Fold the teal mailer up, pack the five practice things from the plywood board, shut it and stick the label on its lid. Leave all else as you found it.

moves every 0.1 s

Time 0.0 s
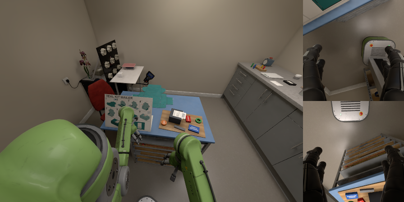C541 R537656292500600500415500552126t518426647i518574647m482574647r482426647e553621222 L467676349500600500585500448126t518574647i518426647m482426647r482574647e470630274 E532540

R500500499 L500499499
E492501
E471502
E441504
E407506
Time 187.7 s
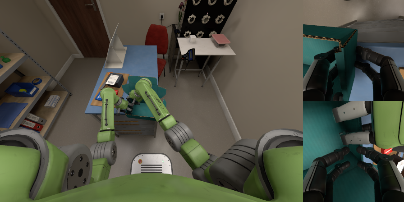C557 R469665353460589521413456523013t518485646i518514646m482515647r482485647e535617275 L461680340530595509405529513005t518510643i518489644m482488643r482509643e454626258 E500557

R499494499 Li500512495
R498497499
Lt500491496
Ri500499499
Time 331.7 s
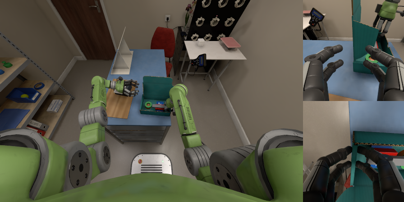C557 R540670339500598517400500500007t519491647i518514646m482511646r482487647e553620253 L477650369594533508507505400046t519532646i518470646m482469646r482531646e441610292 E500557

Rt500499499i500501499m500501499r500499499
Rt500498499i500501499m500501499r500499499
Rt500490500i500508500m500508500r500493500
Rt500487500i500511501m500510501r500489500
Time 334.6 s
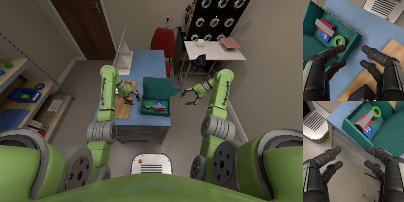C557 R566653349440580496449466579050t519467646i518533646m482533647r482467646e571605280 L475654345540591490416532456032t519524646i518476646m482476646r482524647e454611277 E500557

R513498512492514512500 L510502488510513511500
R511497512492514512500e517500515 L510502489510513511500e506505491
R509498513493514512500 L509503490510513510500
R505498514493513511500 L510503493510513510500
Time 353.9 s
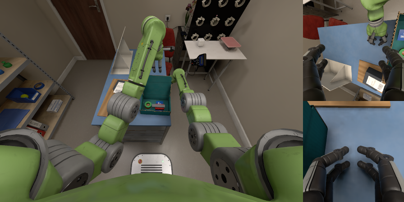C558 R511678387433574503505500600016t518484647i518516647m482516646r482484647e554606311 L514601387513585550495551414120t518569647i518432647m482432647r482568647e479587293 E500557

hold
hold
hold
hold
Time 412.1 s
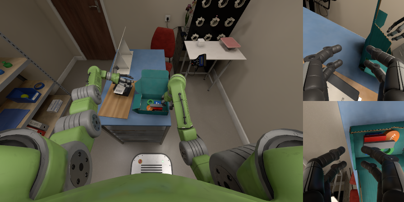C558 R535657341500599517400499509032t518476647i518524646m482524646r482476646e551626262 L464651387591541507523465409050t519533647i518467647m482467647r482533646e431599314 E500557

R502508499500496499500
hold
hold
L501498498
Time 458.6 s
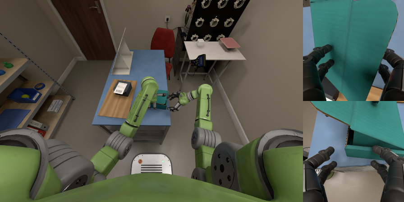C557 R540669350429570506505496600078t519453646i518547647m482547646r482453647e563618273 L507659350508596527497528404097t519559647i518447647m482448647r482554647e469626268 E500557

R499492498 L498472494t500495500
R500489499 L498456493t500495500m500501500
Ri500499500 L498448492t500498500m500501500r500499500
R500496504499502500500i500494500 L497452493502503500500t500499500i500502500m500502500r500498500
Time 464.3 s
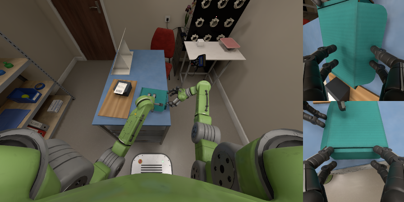C557 R540669360430570512516499599081t519452646i518549647m482548646r482453647e564618279 L505666350515581557487558420069t519543647i518457646m482458647r482545647e460636250 E500557

R498508499i500501500 L500499505r500501501
L501496506r500500501
Ri500501500 L501493507r500498501
Rt499498501 L501490507r500495501
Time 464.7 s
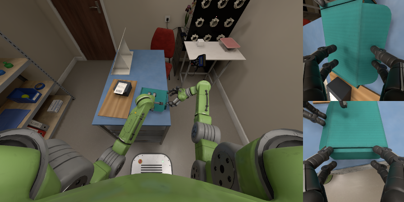C557 R540669360429570512516499599081t519451646i518548646m482548646r482453647e564618279 L505664352516581557487558420069t519543647i518457646m482458647r482551647e461636251 E500557

L501486507r500492500
Rt499499501 L501485507r500490500
L501486507r500490500
L500489506r500493500
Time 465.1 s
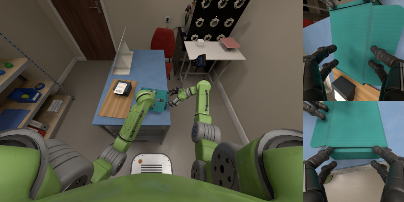C557 R540669360429570512516499599081t519451647i518547646m482548646r482453647e564617279 L506658354516581557487559420069t519543647i518457646m482458647r482542647e462634254 E500557

L500493503r500495500
Rt499500500 Lr500498499
hold
Lr500501499
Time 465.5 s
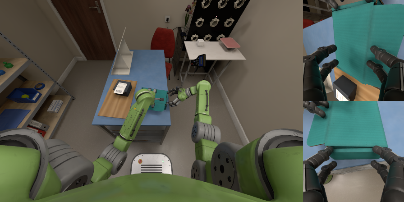C557 R540669360429570512516499599081t519451647i518548646m482548646r482453647e564617279 L506657354516580557487559420069t519543647i518457646m482458647r482539646e463634255 E500557

Rt498501500i500502501 Lr500502500
Lr500503500
Lr500504500
hold
Ri500503500 L499501501r500504501
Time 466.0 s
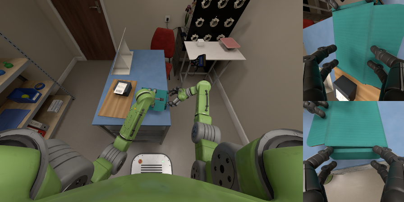C557 R540669360429570512516499599081t518451646i518548647m482548646r482453647e564618279 L506657354516580557487559420069t519543647i518457646m482458647r482540646e463634255 E500557

Rt499501500 Lr500504501
Rt499502500 Lr500504501
hold
Rt499502501
Ri500502501 Lt500501500i500499500m500498500r500503500
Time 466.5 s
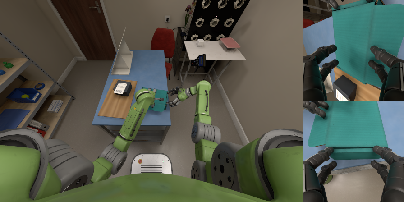C557 R540669360429570512516499599081t518451646i518548646m482548646r482453647e564618279 L506657355516580557487559420069t519543647i518457646m482458647r482543647e463634255 E500557

L500501501499500500500t500504500i500496500m500496500r500507500
L500502501498500500500t500501500i500499500m500499500r500504500
L500503501497500500500t500506500i500494500m500494500r500509499
L500504501497500500500t500502500i500498500m500498500r500505499
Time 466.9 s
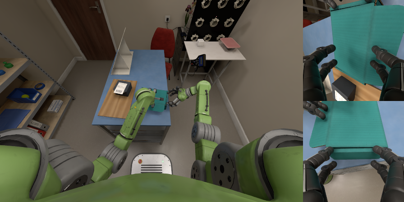C557 R540669360429570512516499599081t518451647i518548647m482548646r482453647e564618279 L506658355516582555487557419077t519547647i518453647m482454647r482549647e463633256 E500557

Rt499502500 L500503502497500501500t500507500i500493500m500493500r500510499
L499503502497500501500t500502500i500498500m500498500r500505500
Rt499503500 L500503501497500500500t500506500i500494500m500493500r500510499
L499504501497500500500t500503500i500499500m500499500r500504500
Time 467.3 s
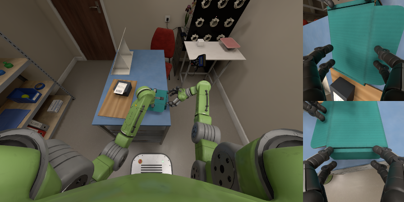C557 R540669360429570512516499599081t519451647i518548647m482548646r482453647e564618279 L506659355515585551487553416087t519552647i518449647m482448647r482557646e464633258 E500557

L499504501497500500500t500506500i500494500m500494500r500509499
L500503502497500500500i500499500m500499500r500503500
L500504502497500501500t500505500i500494500m500494500r500508500
L500505502497500501500t500504500i500499500m500499500r500503500
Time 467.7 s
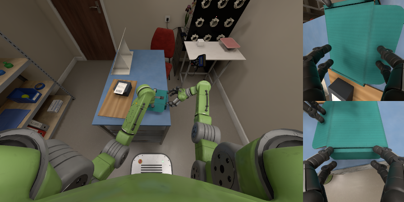C557 R540669360429570512516499599081t519452647i518548647m482548646r482453647e564618279 L506660356514587547486549414097t519558647i518445647m482444647r482562646e465632261 E500557

L500505501497500500500t500504500i500493500m500493500r500508500
L500504501497500500500t500504500i500498500m500498500r500503500
L500504502497500500500t500504500i500493500m500493500r500507500
L500504502497500500500t500504500i500497500m500497500r500503500
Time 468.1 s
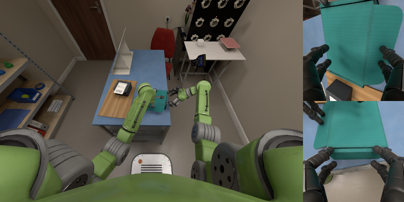C557 R540669360429570512516499599081t519452647i518548647m482548646r482453647e564618279 L506662356514589543486545412107t519563647i518439647m482439647r482568646e466631263 E500557

L500506502497501500500t500504499i500493499m500493499r500507499
L500507503498500500500t500505500i500496500m500496500r500504500
L500508504498500500500i500493500m500493500r500506500
L500508504498500500500t500505500
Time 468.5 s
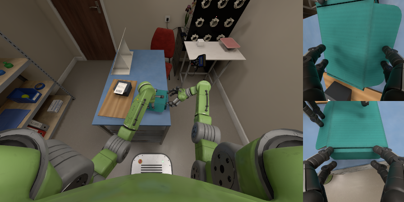C557 R540669360429570512516499599081t519452646i518548647m482548646r482453647e564618279 L506664357514591540486541410120t519568647i518432647m482432647r482573646e467630265 E500557

L500510503498500500500i500495500m500495500r500504500
L500511503498500500500t500505499i500498500m500499500r500501500
L500514503t500506499i500495499m500495499r500504499
Rt498503501i500501500 L500518504499500501500t499512495i500490496m500490496r500509496
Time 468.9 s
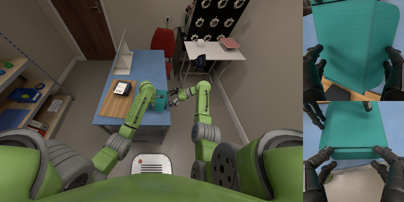C557 R540669360429570512516499599081t519452646i518549647m482548646r482453647e564618279 L507668358513592536485538409126t519576645i518427646m482428647r482580644e467630268 E500557

L500520503499500501500t499516490i500485493m500485492r500514491
L500517502500500500500t499516488i500486492m500486492r500514490
L499512501m500491494r500509492
L499504501501500499500t500503497i500496497
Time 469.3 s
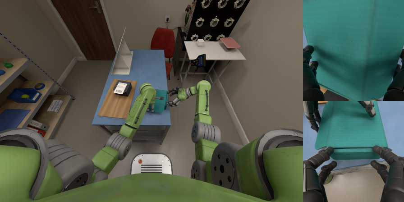C557 R540669360429570512516500599081t518451647i518548646m482548646r482453647e564617279 L507673358513593535485536408126t518593633i518413638m482413639r482596633e468631268 E500557

Lt501497503r500499499
Lt501495505r500497501
Rt499504500i500501501 Lt500498502r500500499
Lt500495502i500509505m500510505r500494504
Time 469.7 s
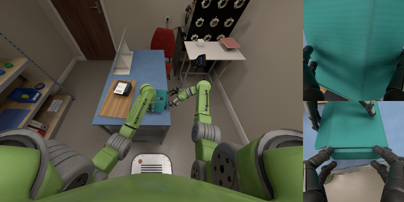C557 R540669360429570512516500599080t518452647i518548646m482548646r482453647e564617279 L506673358513593535485537408126t518591636i518412638m482412638r482593634e467631268 E500557

Lt500495502i500511505m500511505r500493504
L501500504t500493504i500513506m500513506r500489506
L501499507t500494504i500510505m500510505r500489506
L501498510t500492505i500510505m500511505r500488507
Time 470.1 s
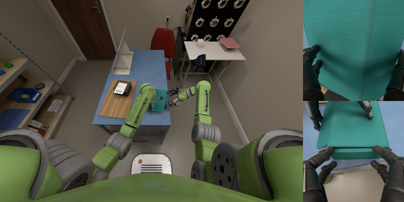C557 R540669360429570512516499599080t518453647i518549647m482548646r482453647e564618279 L507673359513593535485537408126t518586638i518424644m482422643r482587637e468631269 E500557

L502497510t500491505i500511505m500513506r500488507
Ri500499500 L502493511
Ri500498500 L502488512t500493504i500507503
Rt499501500 L502482513t500497502i500502501m500505502r500496503
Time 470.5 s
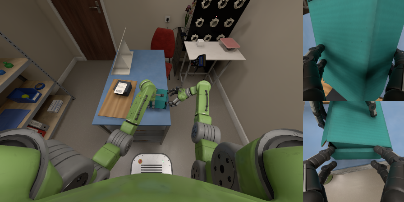C557 R540669360429570512516499599080t518454647i518550646m482548646r482453647e564618279 L507669363513593536485537408126t518581642i518433648m482431648r482582641e469629272 E500557

L502478513t500499501i500497499m500499500r500499501
Rt499499500i500495501 L503481510i500494499m500495499
Rt498498500i500494501 Lt500498501i500494498m500494498r500499500
Rt498497500i500494501 L501497501t500498501i500496498m500495498r500500501
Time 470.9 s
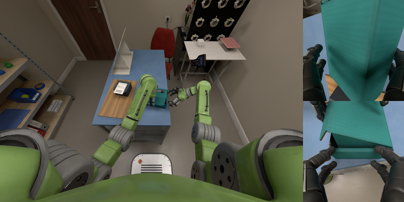C557 R540669360429570513517499599080t519455646i518551646m482548646r482453647e564618278 L508664365513593535484537408126t518583641i518427647m482427647r482584640e470626275 E500557

Rt498496500i500493501 Lt501499501i500497498r500501500
hold
Rt498495500i500492501 Lm500498499
Rt498495500 Li500499500
Rt498494500i500492501 L501495502i500499500
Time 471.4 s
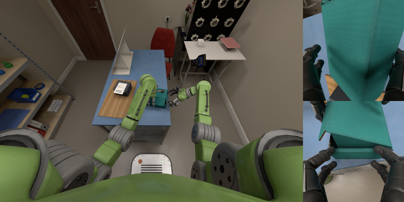C557 R540669360429570513517499598080t518454646i518550646m482548646r482453647e564618278 L508664365513593535485536408126t518585641i518424645m482424645r482586640e470626275 E500557

Ri500491501 L501489504500500500500
Rt498494501 L502484507500501500500
Rt498493501i500491501 L502482510
Rt499493501 L503485513501501499500
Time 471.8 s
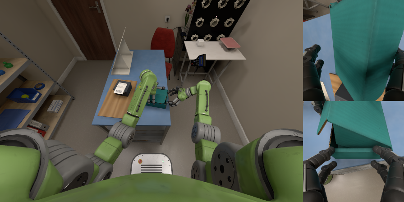C557 R540669360429570513517499598078t518454647i518548647m482548646r482453647e564618278 L508658368513593534483536408126t519585640i518423645m482424645r482587639e471623278 E500557

L503489515
Rt499494500 L503493516500501500500
Rt500499500 L503495515t500498501
Rt500500499 L502498514
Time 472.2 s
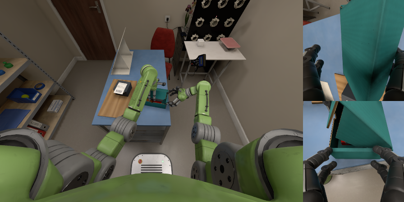C557 R540669360429570513517498599083t517449647i518548647m482548646r482453647e564618278 L510655374514593534482536408126t519584641i518423645m482423645r482587639e473619284 E500557

Rt501501499 L502500512
L501499508
Rt501502500
Rt500502500 L499500501
Rt500502500
